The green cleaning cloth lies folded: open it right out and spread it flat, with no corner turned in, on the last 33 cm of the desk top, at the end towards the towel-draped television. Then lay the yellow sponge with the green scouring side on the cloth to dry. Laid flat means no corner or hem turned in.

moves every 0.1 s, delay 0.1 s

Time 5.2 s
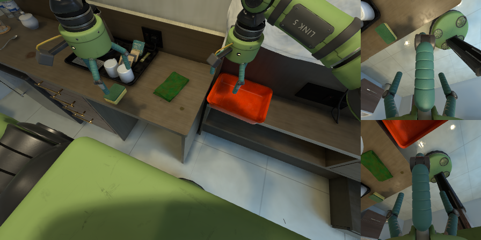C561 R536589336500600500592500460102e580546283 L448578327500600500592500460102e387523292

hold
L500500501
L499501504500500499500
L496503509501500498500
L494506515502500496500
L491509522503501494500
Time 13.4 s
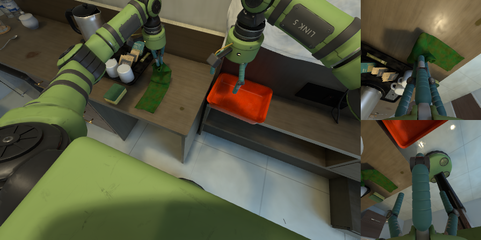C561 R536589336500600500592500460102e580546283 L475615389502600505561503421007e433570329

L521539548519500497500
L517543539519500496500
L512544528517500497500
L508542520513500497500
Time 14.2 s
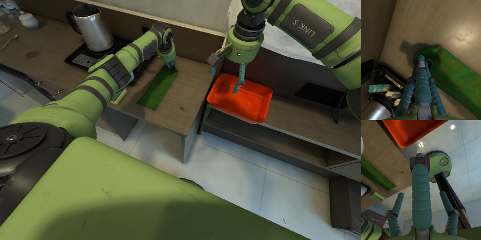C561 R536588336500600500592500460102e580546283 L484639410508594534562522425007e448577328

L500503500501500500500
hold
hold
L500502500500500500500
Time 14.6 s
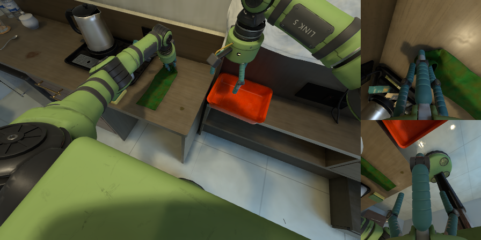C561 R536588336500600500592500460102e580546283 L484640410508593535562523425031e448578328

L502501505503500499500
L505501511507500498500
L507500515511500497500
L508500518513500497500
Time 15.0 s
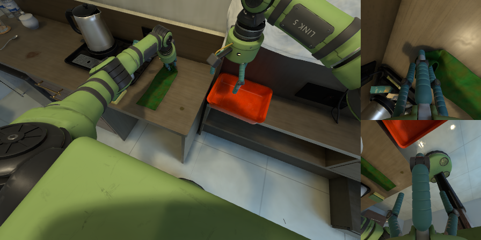C561 R536588336500600500592500460102e581546284 L485639412509591540563526426032e448578328

L508501519513500497500
L508500518513500497500
L507490515511500497500
L504478509508500498500
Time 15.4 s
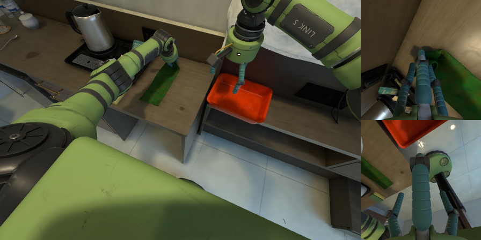C561 R536588336500600500592500460102e581546284 L487639418512584553564534431032e448580327

R503500497 L495467495502498498500
R506500492 L486464478495495498497
R510499486 L476475460488492497500
R513500483 L469488448483489497496
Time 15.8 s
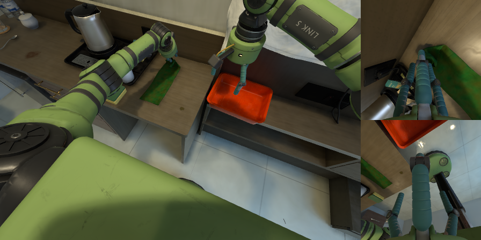C562 R537589334500600500592500460102e582546282 L485629415512583554567533433029e441580326

R515500482 L465500441481488498500
R515501482e523492485 L464503440480487498500
R515500482 L464504439480487499500
R515500481 L464504438479486500496
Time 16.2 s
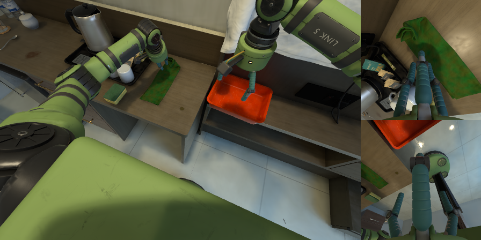C561 R542589329500600500592500460102e589546279 L475627398509591539575520437027e426580322

R515500481 L464504438479486501500
R515500482 L464504439480486501500
R514500483 L466503442481486502500
R513500485 L469502447483487502500
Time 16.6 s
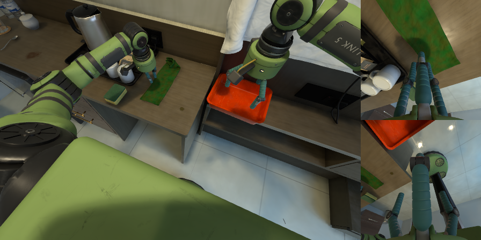C561 R547589322500600500592500460102e595545274 L462629375503599516586505449023e413580316

R510500487 L476502458486490502500e477491488
R508500491 L482501470490493502497
L490502482493496501500
hold
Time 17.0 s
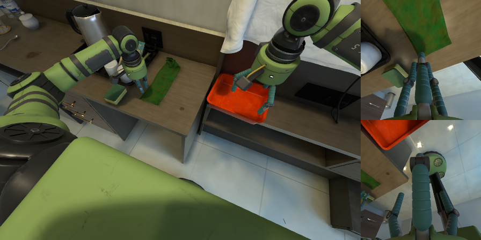C561 R551589318500600500592500460102e600545270 L454629362500600502591501459020e405577312

R500500500
L500500500
hold
hold
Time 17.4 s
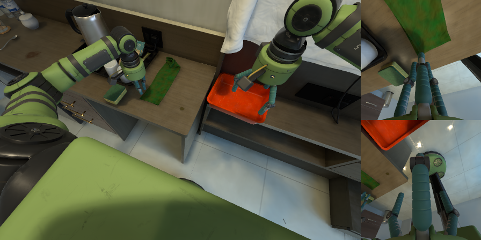C561 R551589317500600500592500460102e600545270 L453629360500600500592500460020e404576311

hold
hold
L502503499500504500503
L505506498500508500505
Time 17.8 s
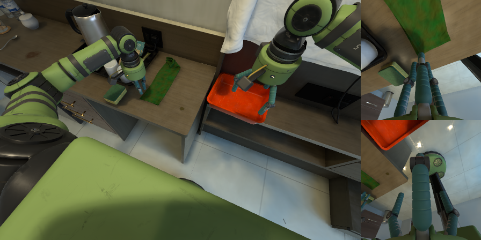C561 R551589317500600500592500460102e600545270 L453629361500600500592500460020e404576311

L509510497500514500500
L511513496499519500503
L513516495499522501500
L514516495499523501500
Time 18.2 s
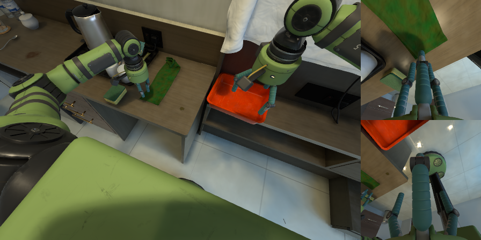C561 R551589318500600500592500460102e600545270 L456633359500600499583500445028e405578312

L514516495499522500500
L513515495499521500504
L510514495499517500500
L507513497499513500500
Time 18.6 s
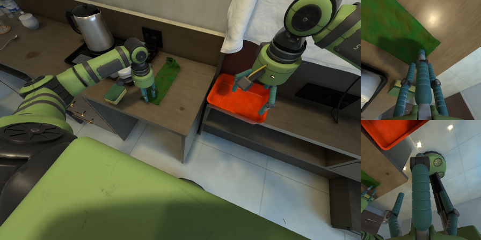C561 R551589317500600500592500460102e600545270 L461638358499600498566499425032e408580313

L504513498
L502514498500504500500
L498511494
L495506488
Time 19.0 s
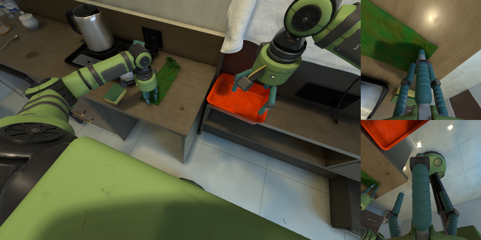C561 R551589317500600500592500460102e600545270 L462643357499600497559499419032e410582313

L491503479
L488503473
L487503472
L489502476
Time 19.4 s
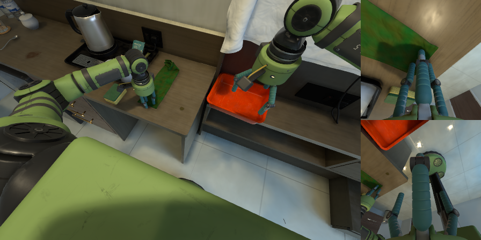C561 R551589318500600500592500460102e600545270 L459643351499600499559500419032e405581310

L493495485
L497486494
L501470504499499500500
L506458514500498500503
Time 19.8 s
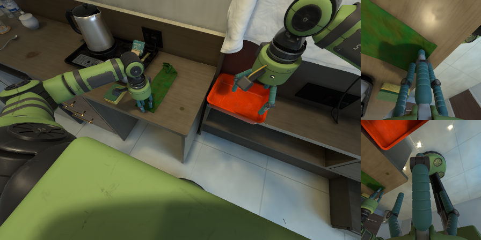C561 R551589317500600500592500460102e600545270 L457641346499600498559499419032e401579307

L512458528502494499503
L518466542505490499505
L523479555507486498500
L525490561508484498500
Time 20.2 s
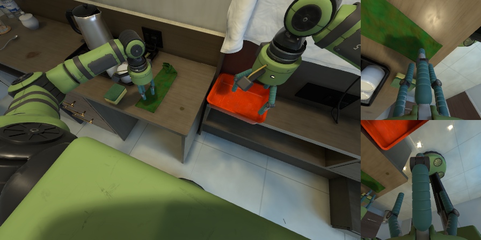C561 R551589318500600500592500460102e600545270 L462627356500600501565501424037e405577312

L526496564509483497500
L527498565509483497505
L527498565510483496500
L527498565510483496500
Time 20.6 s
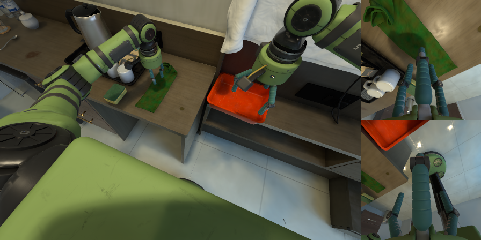C561 R551589317500600500592500460102e600545270 L471625378502599511579505438042e420579320

L525499562509483495500
L523499556508485495503
L518499544507488496500
L512499532506492498500
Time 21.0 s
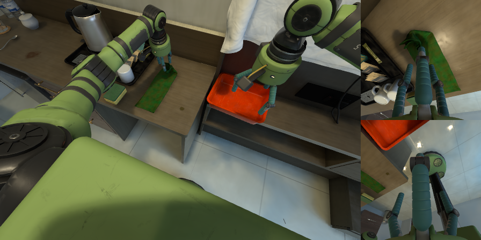C561 R551589317500600500592500460102e600545270 L479625398505598520589504455045e437577327

L506500518504495499500
hold
L501501503
hold
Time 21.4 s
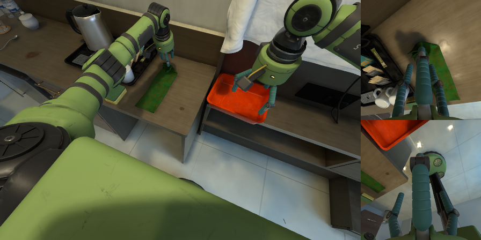C561 R551589318500600500592500460102e600545270 L482625404505597524592505460045e445574329

hold
hold
L494505504501500500495
L488511507502500500489
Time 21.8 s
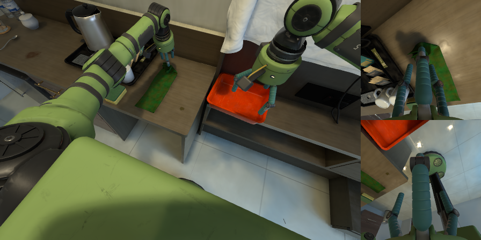C561 R551589317500600500592500460102e600545270 L482625405505597524592505460045e446574329

L482518511502500501500
L482521512503500501500
L487522510
L492522507
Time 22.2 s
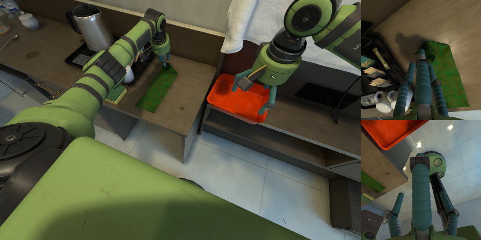C561 R551589317500600500592500460102e600545270 L476631408504596527592507461034e445575329

L497520504
L499517503
hold
L500505501500500500466
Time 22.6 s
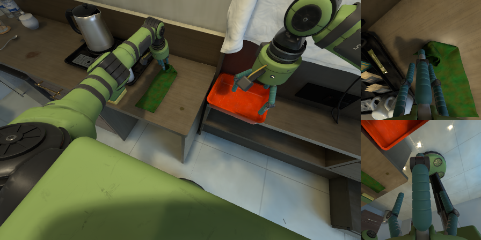C561 R551589317500600500592500460102e600545270 L475637410504596527592507461034e448576329

L500501500500499499500
L500500500500497499500
hold
hold
